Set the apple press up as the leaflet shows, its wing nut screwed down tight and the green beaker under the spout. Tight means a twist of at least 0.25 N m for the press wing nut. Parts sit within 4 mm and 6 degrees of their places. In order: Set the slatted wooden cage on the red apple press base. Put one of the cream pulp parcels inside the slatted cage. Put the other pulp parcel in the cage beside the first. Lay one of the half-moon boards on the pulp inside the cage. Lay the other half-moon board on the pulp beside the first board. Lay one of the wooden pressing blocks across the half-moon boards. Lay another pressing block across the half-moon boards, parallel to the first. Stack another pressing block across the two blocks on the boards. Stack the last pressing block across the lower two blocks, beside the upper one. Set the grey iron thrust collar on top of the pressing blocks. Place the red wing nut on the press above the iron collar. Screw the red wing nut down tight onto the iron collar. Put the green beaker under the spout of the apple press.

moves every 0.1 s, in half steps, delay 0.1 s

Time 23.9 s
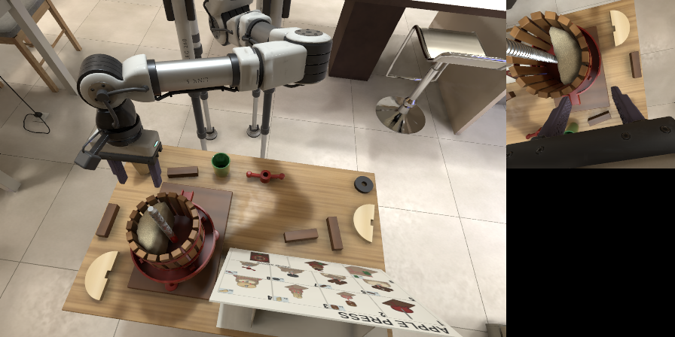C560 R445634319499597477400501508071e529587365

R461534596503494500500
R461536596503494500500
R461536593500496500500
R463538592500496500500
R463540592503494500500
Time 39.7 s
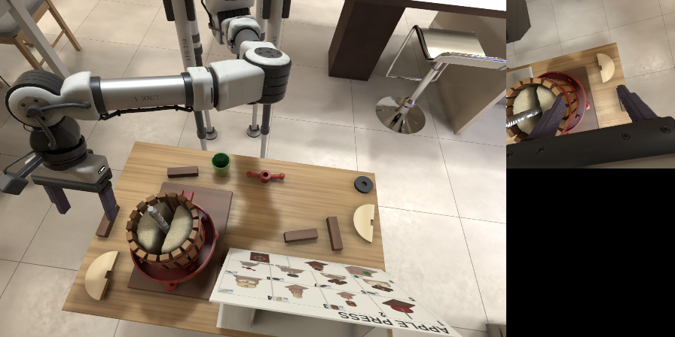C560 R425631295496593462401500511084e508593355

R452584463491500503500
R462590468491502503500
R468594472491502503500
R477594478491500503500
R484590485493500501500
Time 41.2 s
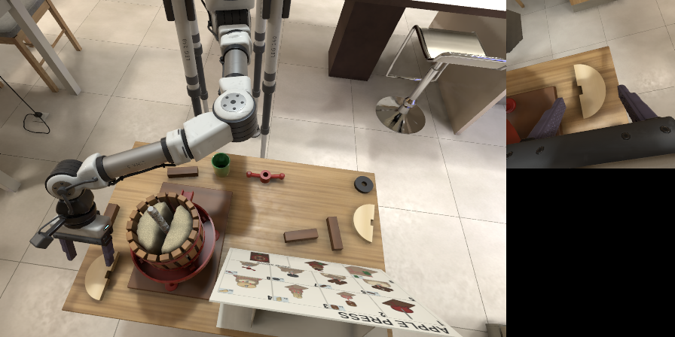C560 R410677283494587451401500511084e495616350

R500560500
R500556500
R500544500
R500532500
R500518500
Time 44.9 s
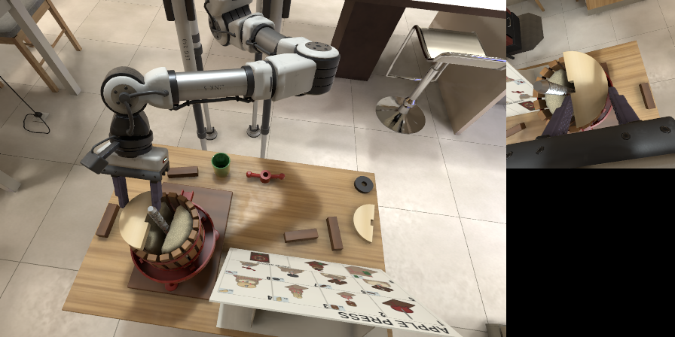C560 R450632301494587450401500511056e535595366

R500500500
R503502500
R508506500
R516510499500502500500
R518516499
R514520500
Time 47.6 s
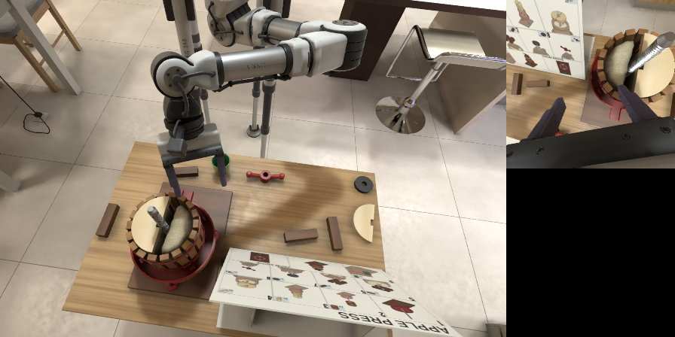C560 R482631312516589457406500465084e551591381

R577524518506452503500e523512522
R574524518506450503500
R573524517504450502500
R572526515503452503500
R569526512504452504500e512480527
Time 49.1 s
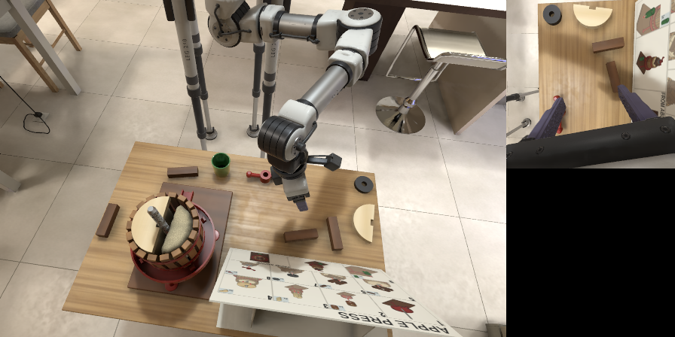C560 R538651322531595506516501401084e564594397

R565526497498452504500
R565528497497452506500
R567528495496452504500
R570530493496452504500
R573532490497452503500
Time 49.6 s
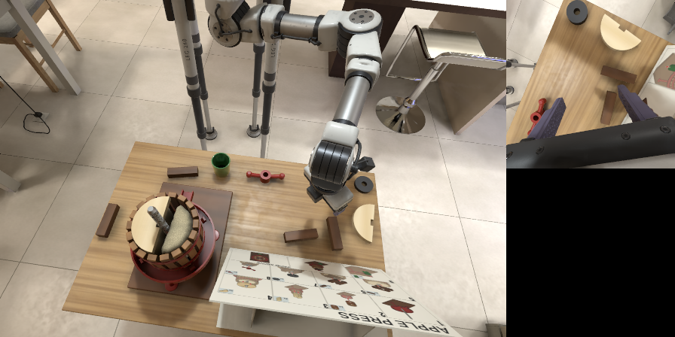C560 R555659322522596516558500419084e566597399

R577534486497452503500
R580534483494452503500
R580536480494456503500
R579536479496460501500
R569532480496468498500
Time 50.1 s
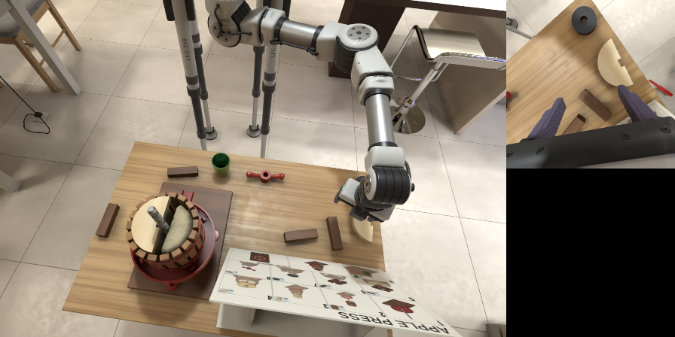C560 R576668318510597521588501452084e566605396

R556528481496476498500
R540520484497484500500
R526516490497490500500
R512508495
R503502497
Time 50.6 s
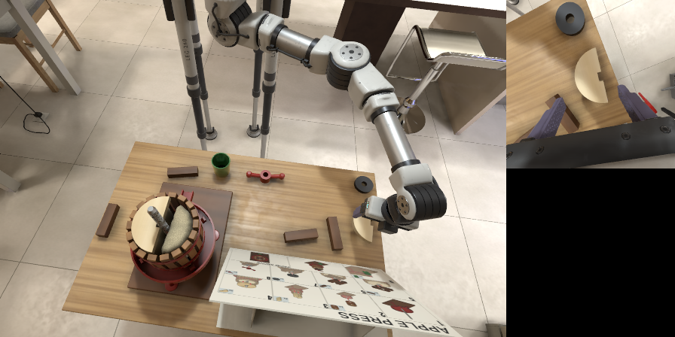C560 R589675314505598520596501472084e562611389

hold
hold
R499524501
R496546504500498500500
R494558503
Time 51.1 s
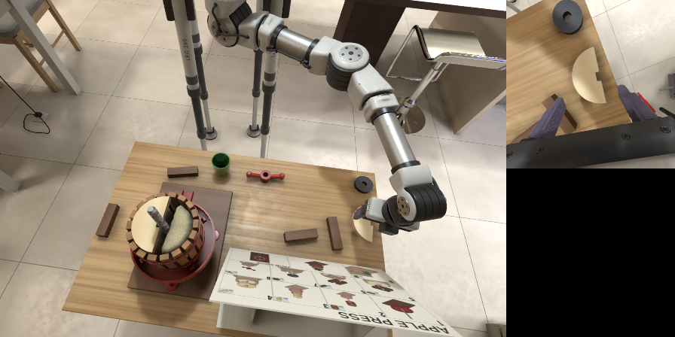C560 R590677314506598520596500472084e562612389

R496556501
R496544501
R499532501
R500516500
hold
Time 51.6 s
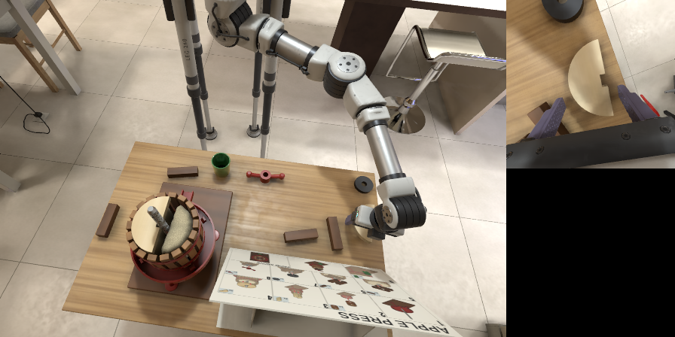C560 R588690314506598520596500473084e562618389

hold
R500500500500500500460
R500500500500500500460
R500500500500500500460
hold
R500500500500500500460
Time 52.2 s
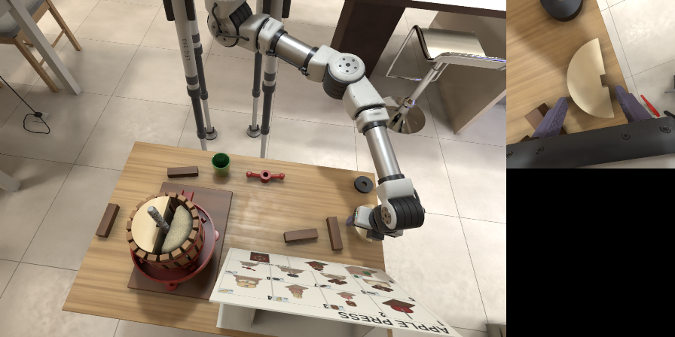C560 R588691314506598520596500473069e562619389

R500500500500500500460
R500500500500500500490
R500500500500500500490
R500500500500500500490
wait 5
R497478500
R489456500499504499500
R466438499499518499500
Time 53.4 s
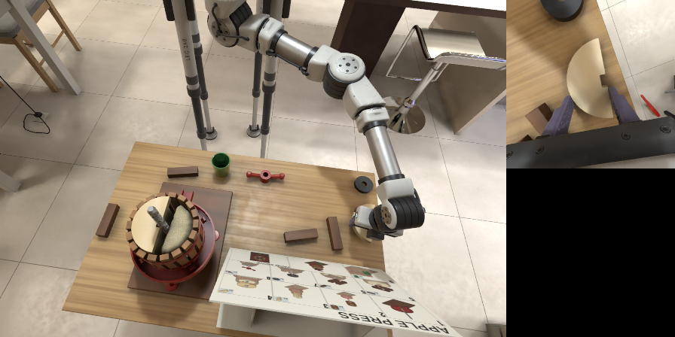C560 R588689314506598520596500473057e563618389

R442434497501534499500
R428438490503544500500
R424448489501550501500
R427456492501552501500
R431458493501550501500
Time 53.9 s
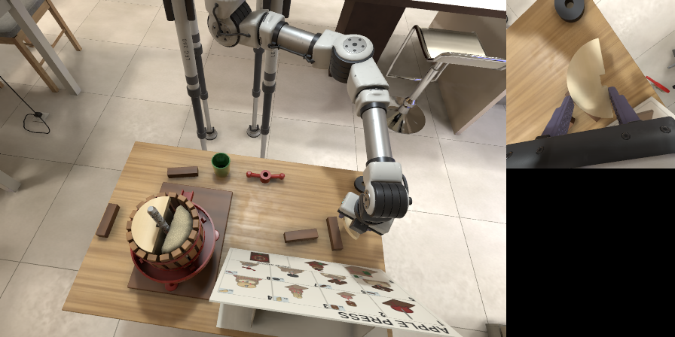C560 R573673312512598517583499444056e564607393

R432462492501550501500
R437466491500550500500e497484500
R439468491500552500500
R441468492501552499500
R441470492501550499500
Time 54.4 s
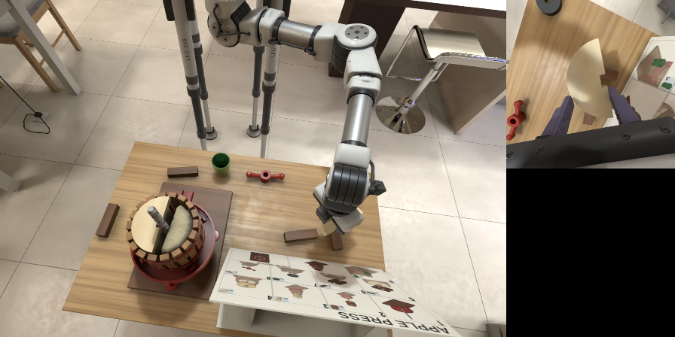C560 R556663310518598509547500412057e564601393

R442472491500550500500
R444472490500550500500
R442470491500550500500
R442472491500550500500
R442474491500552500500
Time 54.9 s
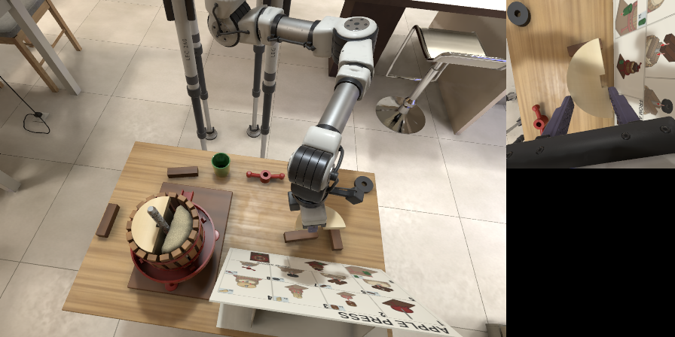C560 R540655308521598500501499400057e562597392

R442474491500552500500
R444474492501550499500
R441472492501550499500
R441472492500550500500
R441474492500550500500
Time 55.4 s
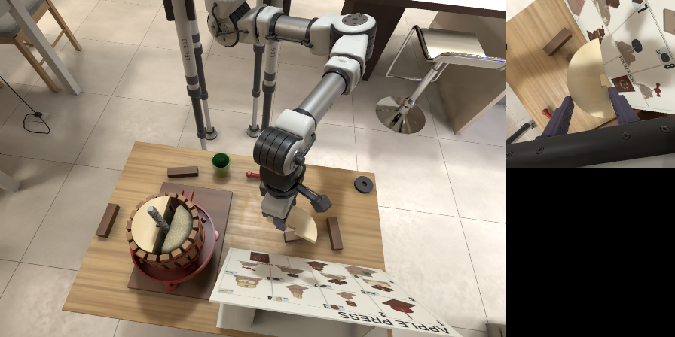C560 R525648305519598490455500411057e559593389

R438474492501550501500
R435474492500550500500
R435472492500550500500
R432472492500552500500
R431472491500552500500e480502475
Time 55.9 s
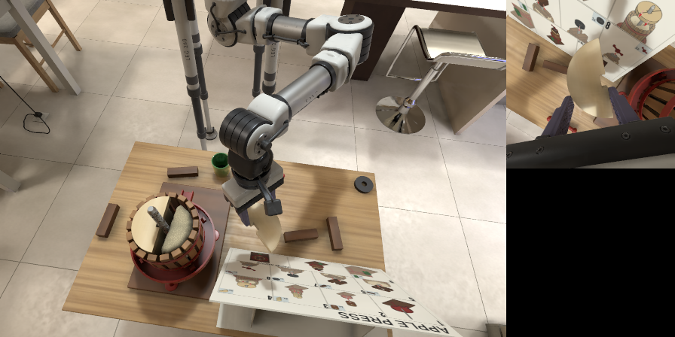C560 R508641303512598483419500442057e555591385

R425472490500550500500e474504469
R421470492500548500500
R418472491500548500500
R418474491500544500500
R427480492500536500500
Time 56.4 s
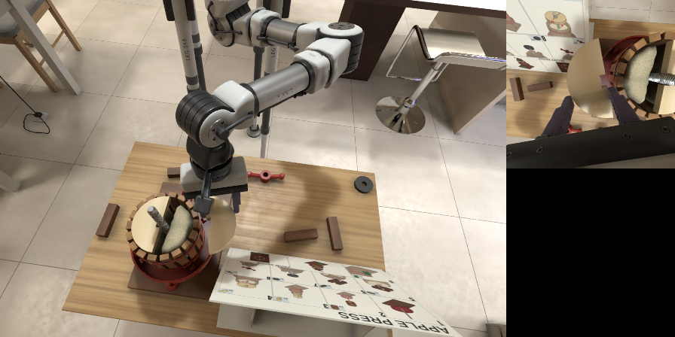C560 R487633301503598480401500485057e547591377

R437486494500528500500
R455496496499520501500
R470504498499514501500
R485506498
hold
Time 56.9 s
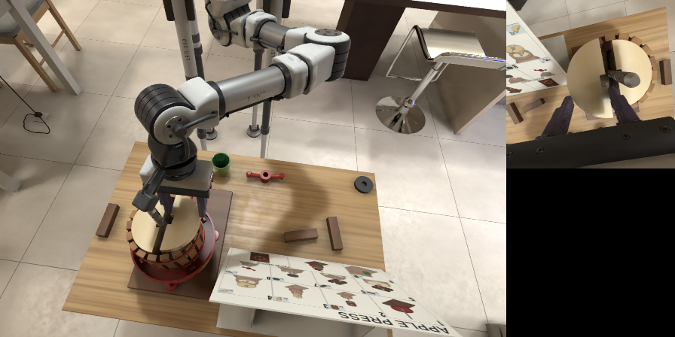C560 R472631299497598479400499510057e540591371

R500500500
hold
R500500500
R491504503
R483510502501500499500
R483516502
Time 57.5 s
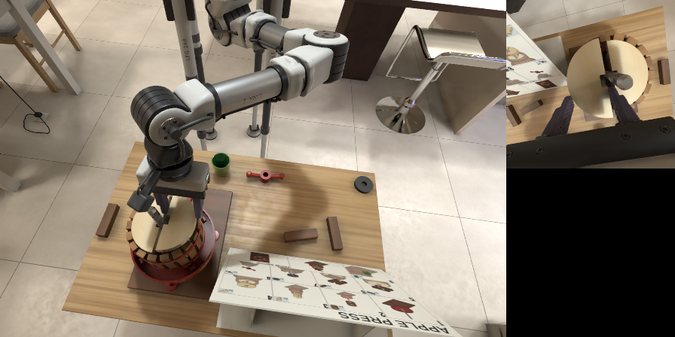C560 R471632299497598479401499510057e539591370

R486518502
R493518501500498500500
R497514500
R500508500
hold
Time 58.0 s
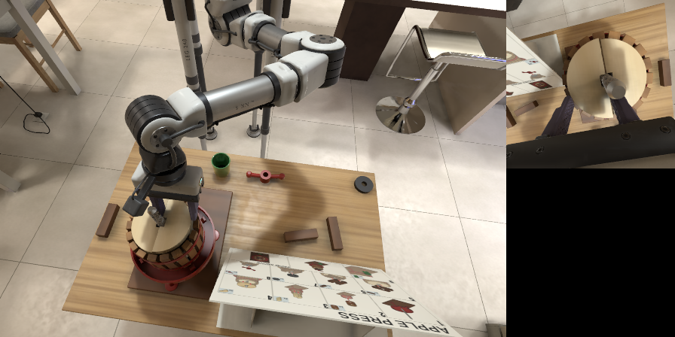C560 R468636299498598480400500510057e538593368

hold
hold
R500500500500500500510
hold
hold
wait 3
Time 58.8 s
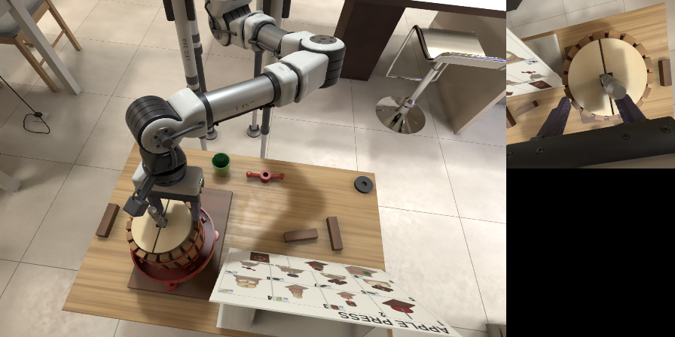C560 R468636299498598480400500510067e538593368

R503490503
R507470507
R522464521497500500500
R548476540494498500500
R572496551490494501540
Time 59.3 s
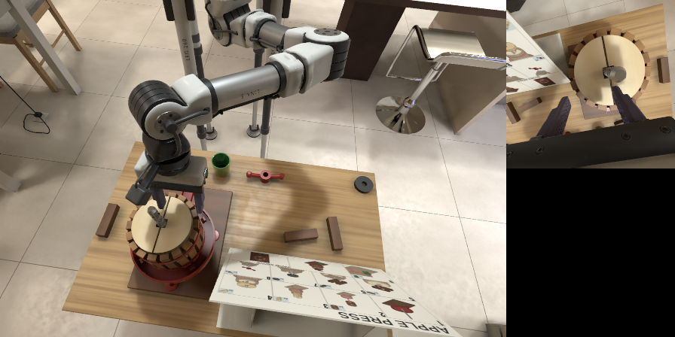C560 R471631303498598478400500510067e540590371

R582514550489494502540
R586528543487494501540e579532576
R589534534486492500538
R592538526486492500500
R593540517484492501500
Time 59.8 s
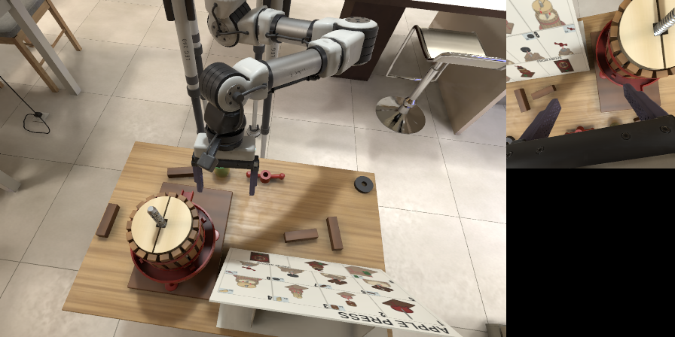C560 R495636314499594466400500503108e560595390

R592544507484492501500
R592548499483492499500
R591550492483490499500
R588550486483490499500
R584554479483492499500
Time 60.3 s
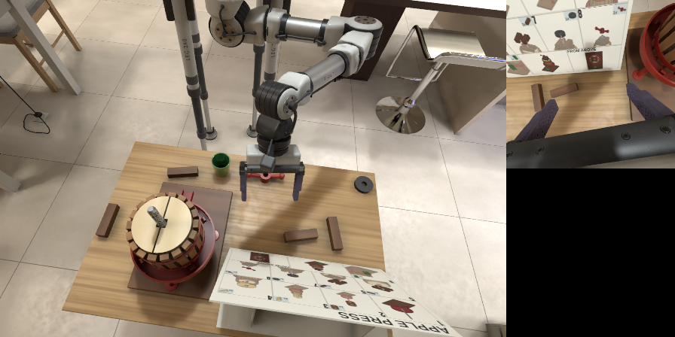C560 R520649314503588452400500494110e573607411

R582560473483492499500
R575562471485492498500
R563562471486494497500
R549560473490496498500
R535556479493496498500
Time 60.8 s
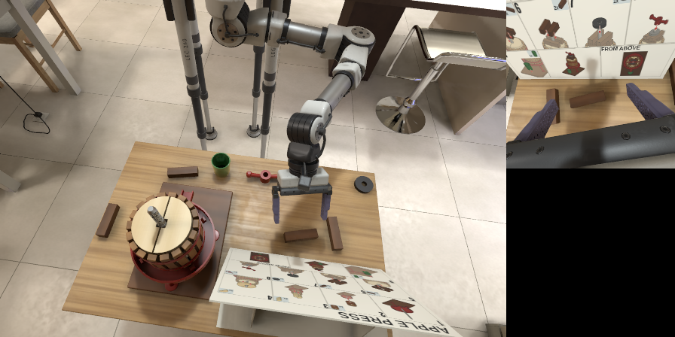C560 R539665307507580441401500488110e576621422

R522546485494496500500
R512536492496498498500
R507522496
R501510499
hold
